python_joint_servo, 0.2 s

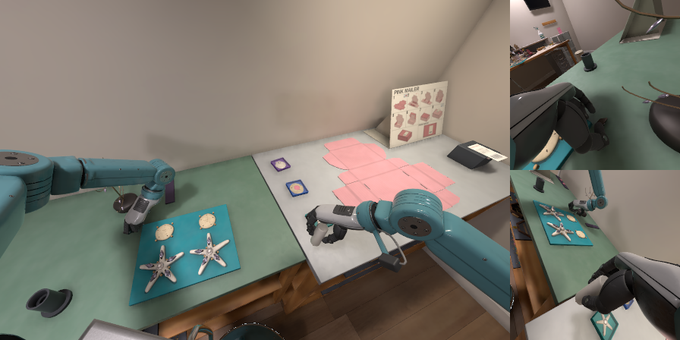R joints 41 49 -45 127 65 -66 1, 395 -120 120, -5 9 -100, 50 86 5, 21, tips 15 27 124, 21 64 125, 4 62 125. L joints 86 51 -117 77 89 -95 -147, 384 472 12, 2 38 -93, 100 -5 0, 13, tips 18 -27 107, 17 -66 108, 6 -43 74. Torso joints 291. Base. Head 10 44. Camera 155 14 570, 71 13 -70, 18 -98 0
right.servo_j([0.722, 0.856, -0.789, 2.214, 1.133, -1.158, 0.010])
right.gripper.move(0.021)
right.move_thumb(0.015, 0.027, 0.124)
right.move_index(0.021, 0.064, 0.125)
right.move_middle(0.004, 0.062, 0.125)
left.servo_j([1.509, 0.890, -2.046, 1.348, 1.561, -1.661, -2.567])
left.gripper.move(0.013)
left.move_thumb(0.018, -0.027, 0.107)
left.move_index(0.017, -0.066, 0.108)
left.move_middle(0.006, -0.043, 0.074)
torso.move(0.291)
base.move(0.000, 0.000, 0.000)
head.move(0.176, 0.769)

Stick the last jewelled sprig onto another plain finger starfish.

right.gripper.move(0.006)
right.move_thumb(0.016, 0.035, 0.123)
right.move_index(0.021, 0.057, 0.124)
right.move_middle(0.005, 0.061, 0.124)
left.servo_j([1.499, 0.887, -2.047, 1.328, 1.557, -1.652, -2.582])
left.move_index(0.017, -0.067, 0.108)
